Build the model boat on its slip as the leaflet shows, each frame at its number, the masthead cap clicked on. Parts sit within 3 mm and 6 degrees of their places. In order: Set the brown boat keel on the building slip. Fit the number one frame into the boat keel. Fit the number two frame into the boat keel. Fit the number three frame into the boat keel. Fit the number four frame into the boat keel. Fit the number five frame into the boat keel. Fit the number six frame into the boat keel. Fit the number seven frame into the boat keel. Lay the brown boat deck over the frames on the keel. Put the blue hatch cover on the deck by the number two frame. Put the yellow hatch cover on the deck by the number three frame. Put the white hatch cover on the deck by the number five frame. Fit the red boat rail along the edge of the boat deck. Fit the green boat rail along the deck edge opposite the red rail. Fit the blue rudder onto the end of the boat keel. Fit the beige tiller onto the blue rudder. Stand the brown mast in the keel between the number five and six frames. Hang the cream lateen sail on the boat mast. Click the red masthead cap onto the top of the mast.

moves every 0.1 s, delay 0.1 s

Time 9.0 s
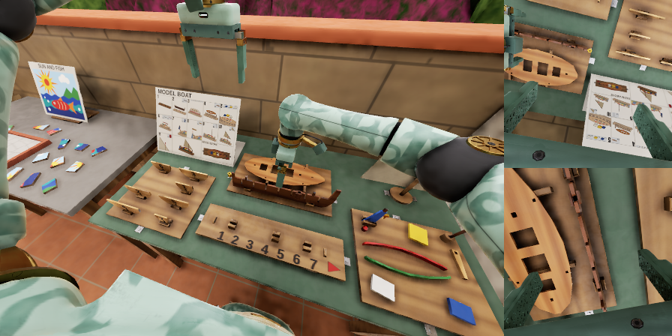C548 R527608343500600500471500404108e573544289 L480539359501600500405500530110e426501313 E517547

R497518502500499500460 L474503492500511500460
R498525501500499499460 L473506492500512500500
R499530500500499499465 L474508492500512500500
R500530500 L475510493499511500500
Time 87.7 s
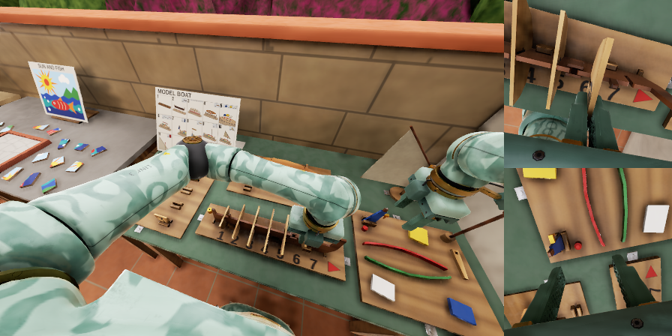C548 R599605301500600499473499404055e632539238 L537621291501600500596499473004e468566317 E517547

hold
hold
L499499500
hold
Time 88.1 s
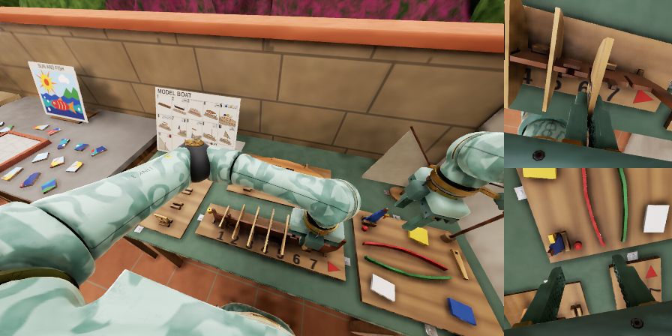C548 R599605301500600499473499404055e632539238 L537621291500600500596500472004e469567316 E517547

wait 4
L499501500
L499503500500501500500
L499505500
L500506500
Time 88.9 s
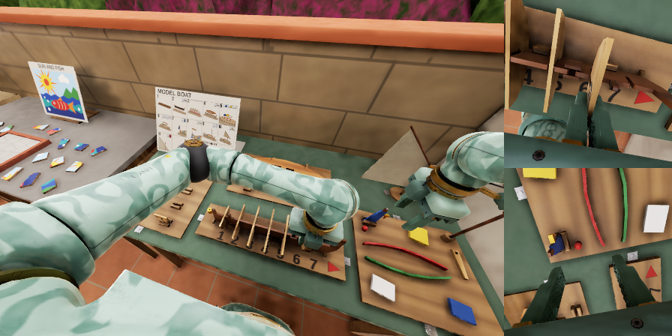C548 R599605301500600499473499404055e632539238 L537622291500600500596500472004e468568316 E517547

L500506500
L500505500
L500505500
L500506499
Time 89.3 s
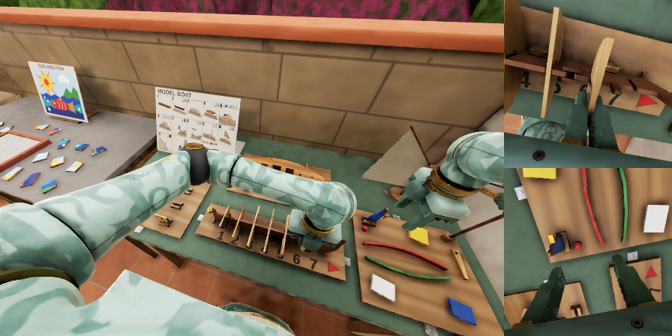C548 R599605301500600499473499404055e632539238 L537624292500600500596500472004e468569315 E517547

L499506499
L499505500
L500505500
L500506500
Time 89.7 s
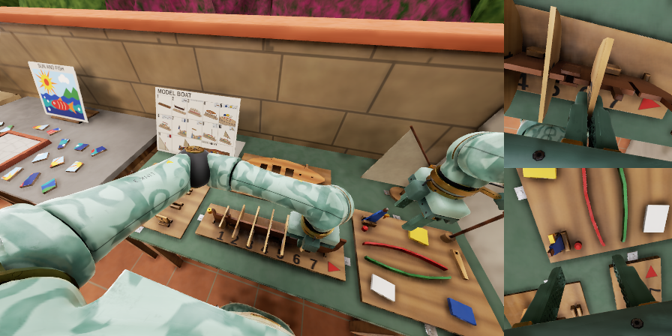C548 R599605301500600499473499404055e632539238 L537627292500600500596499472004e468571315 E517547

L500506499
L499505500
L500505500
L500505500
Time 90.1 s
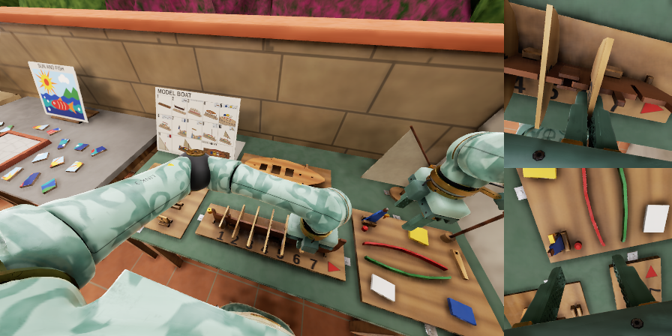C548 R599605301500600499473499404055e632539238 L537630292500600500596500472004e468573314 E517547

L500506499
L500509499
L500500500
hold
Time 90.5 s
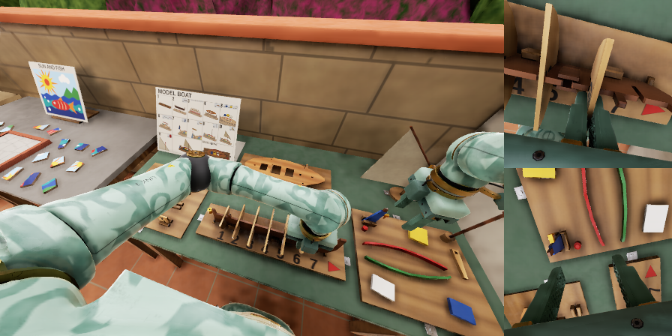C548 R599605301500600499473499404055e632540238 L537631292500600501596500472005e468573314 E517547

hold
hold
hold
hold
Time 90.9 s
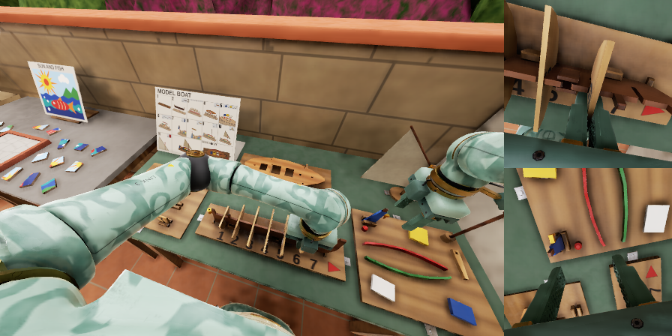C548 R599605301500600499473499404055e632539238 L537630292500600500596500472004e468573314 E517547

L500497499
L499494500
hold
hold
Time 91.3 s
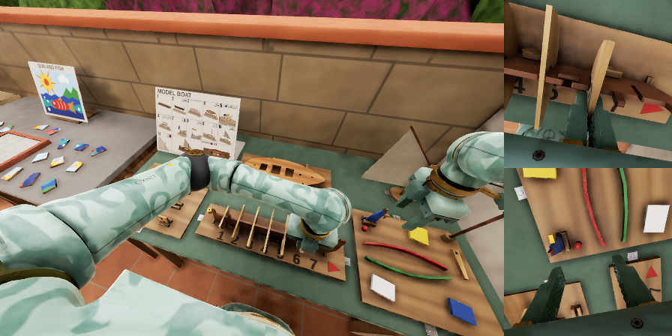C548 R599605301500600499473499404055e632539238 L537629292501600500596499472004e468572315 E517547

hold
L500501499
L499503498499499499500
L499505498499498498500
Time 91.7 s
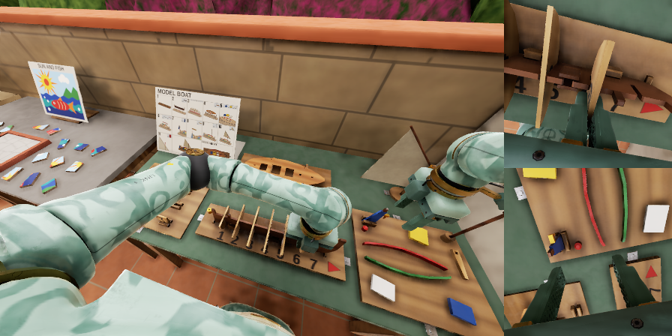C548 R599605301500600499473499404055e632539238 L537629291501600499596499472004e467572314 E517547

L499505499
L499505500
L499506500
L499507500
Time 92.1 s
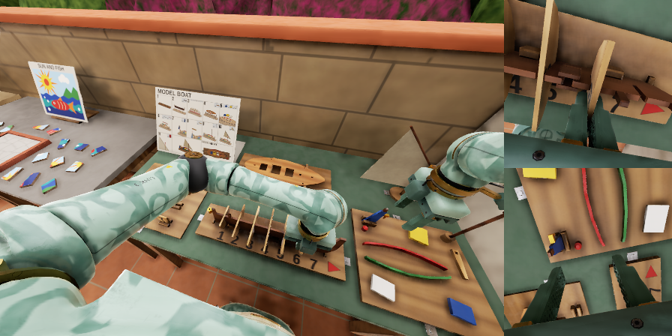C548 R599605301500600499473499404055e632539238 L537632291502600499596497473004e466574314 E517547

L500507500
L500506500
L500506500
L500505501
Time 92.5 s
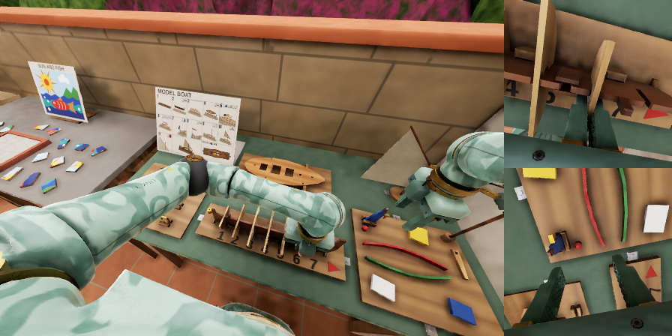C548 R599605301500600499473499404055e632539238 L537634291502600499596498473004e466576313 E517547

L499505501
L499505501
hold
hold
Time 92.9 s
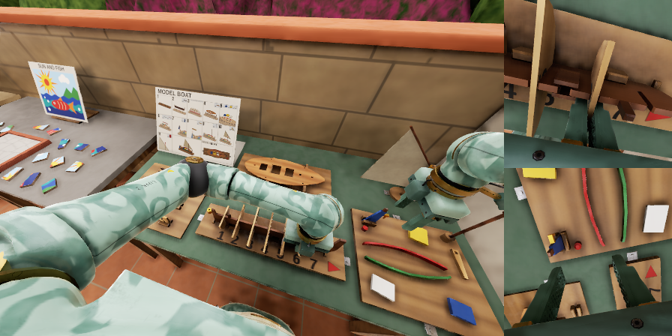C548 R599605301500600499473499404055e632539238 L537635291502600499596498473004e466576313 E517547

hold
hold
L500500500
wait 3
L500499500500500500512
hold
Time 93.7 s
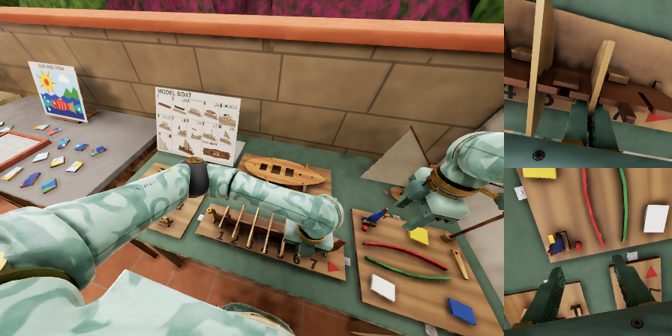C548 R599605301500600499473499404055e632539238 L537636291502600499596498473005e466576313 E517547

hold
hold
L499497499
L499487500
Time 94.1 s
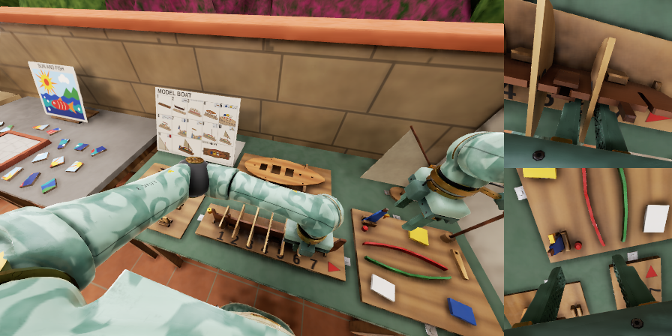C548 R599605301500600499473499404055e632539238 L537635291502600499596498473016e466576313 E517547

L499478500
L498474500500498500500
L496475501500495500500
L489478505500492500500
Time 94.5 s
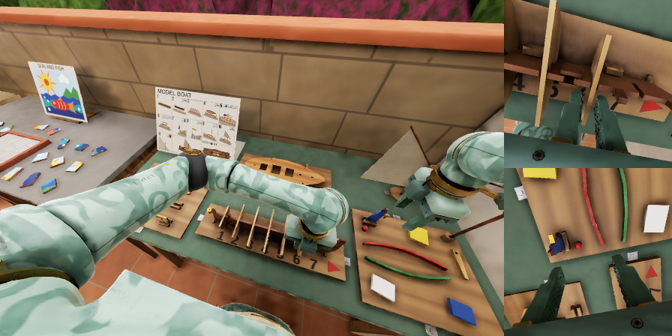C548 R599605301500600499473499404055e632539238 L536626291502600499597497475016e466569316 E517547

L480482508500490501500
L469486513500487501500
L462489517500484500500
L456491519499482500500e453492510
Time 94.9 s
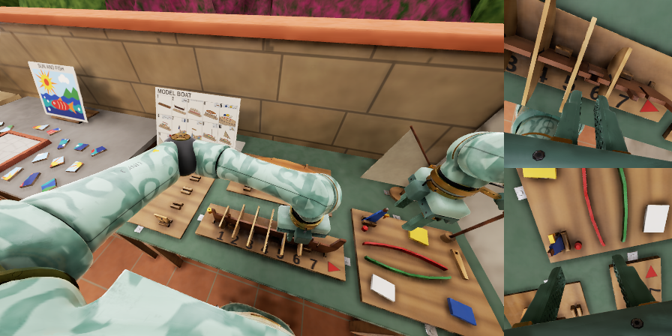C548 R599605301500600499473499404055e632539238 L526619296502600500600498492016e454563321 E517547

L453494520499482501500
L451497521500482501500
L451498521500481501500
L452499521500481501500
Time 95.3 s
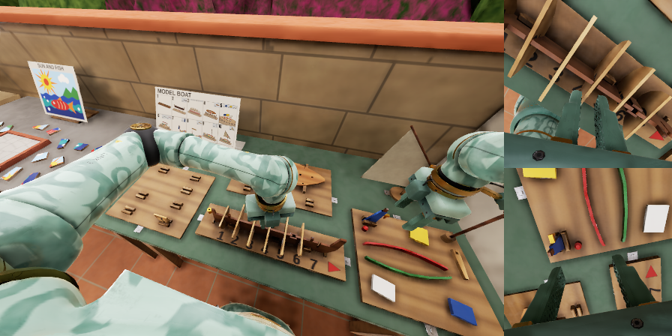C548 R599605301500600499473499404055e632539238 L507617304503600500598497518016e432560322 E517547

L452499521500481501500
L451500521500481501500
L451500521500481501500
L451500520500481501500
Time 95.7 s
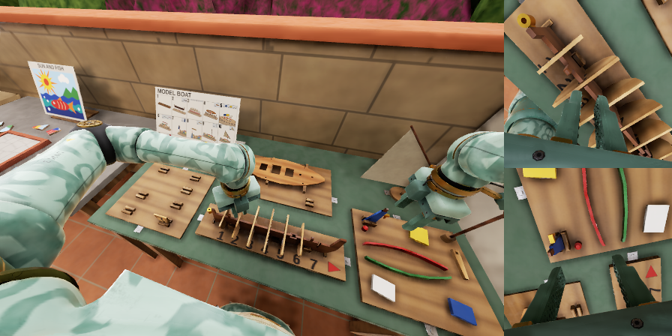C548 R599605301500600499473499404055e632539238 L487617313502600500589498545016e411556317 E517547

L452500518500481501500
L450500515500481501500
L449500512500482500500
L449500506500482500500
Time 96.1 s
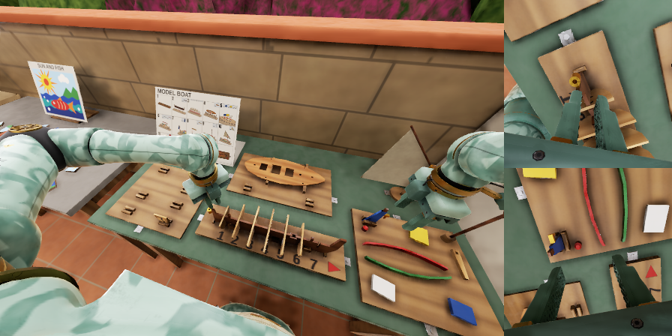C548 R599605301500600499473499404055e632539238 L466617321502600501574498567016e392553306 E517547

L449500500500482501500
L450500494499482501500
L451501490499482501500
L455504488500483501500
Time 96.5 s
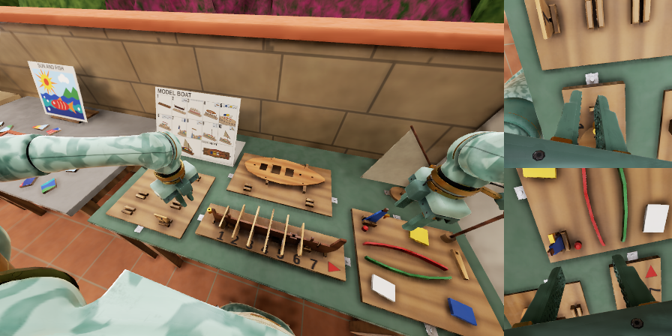C548 R599605301500600499473499404055e632539238 L447617321501600501556499583016e380549294 E517547

L461509488500485500500
L471515490500487500500
L480519493500489501500
L490520497500492501500
